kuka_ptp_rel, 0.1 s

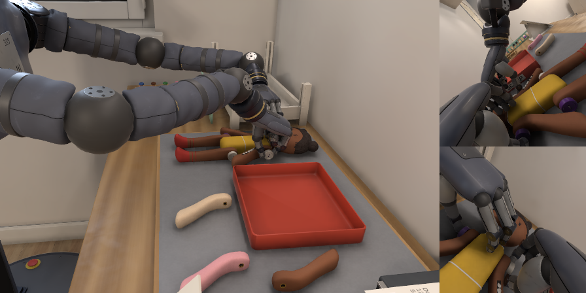R joints 80 11 -87 64 59 -53 45, 688 32 809, 0 11 -99, 95 30 4, 8, tips 15 30 124, 16 61 125, 6 44 65, -10 41 57, -21 40 52. L joints 69 26 -63 46 123 -68 -80, 674 115 821, 9 -38 -92, -12 91 -39, 56, tips 15 -11 124, 21 -82 125, 4 -82 125, -12 -82 122, -27 -85 109. Torso joints 570. Base. Camera 551 -732 1217, 2 89 -46, 100 -1 2

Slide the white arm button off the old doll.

R: PTP_REL {A1 0.04, A2 0.09, A3 -0.01, A4 0.24, A5 -0.10, A6 -0.07, A7 0.17}
R: GRIP(0.0)
R: SET_thumb({thumb_x -2.0, thumb_y -16.8, thumb_z 7.9})
R: SET_index({index_x -3.5, index_y 15.1, index_z 9.0})
R: SET_middle({middle_x 0.0, middle_y 0.1, middle_z 1.2})
L: PTP_REL {A1 0.23, A2 0.47, A3 0.08, A4 0.86, A5 -0.11, A6 -0.05, A7 0.68}
L: GRIP(40.1)
